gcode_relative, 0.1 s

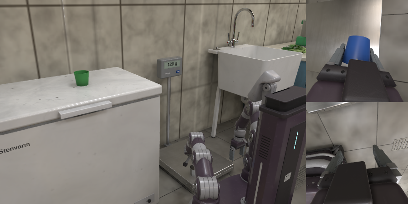R 288 -346 308, -1 1 -100, 0 -100 -1, 94. L 524 -233 183, 20 -64 -74, -95 5 -30, 70. Camera -623 989 1284, 76 -54 -36, -58 -82 0

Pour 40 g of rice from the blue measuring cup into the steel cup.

T2 G91 G1 X-0.3 Y-0.1 Z0.5 A-1.6 B0.2 C-0.2 S61.2
